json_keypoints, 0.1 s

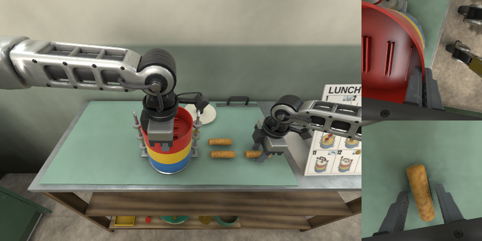R 428 -277 34, 0 0 -100, -100 1 0, 42. L 362 39 176, 1 1 -100, -100 1 -1, 3. Base. Head 0 46. Camera 120 0 519, 69 0 -72, 0 -100 0
{"right": {"points": [427.6, -277.3, 153.9, 458.9, -277.2, 34.0, 396.7, -276.7, 33.9]}, "left": {"points": [360.8, 38.5, 296.0, 350.0, 39.2, 175.9, 373.1, 39.1, 176.0]}, "base": [0.0, 0.0, 0.000], "head": [-0.001, 0.803]}

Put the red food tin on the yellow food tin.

{"right": {"points": [428.7, -277.2, 154.2, 448.9, -277.1, 34.0, 406.7, -276.7, 34.4]}, "left": {"points": [361.0, 38.8, 296.1, 330.1, 39.6, 175.9, 393.2, 39.3, 176.3]}}
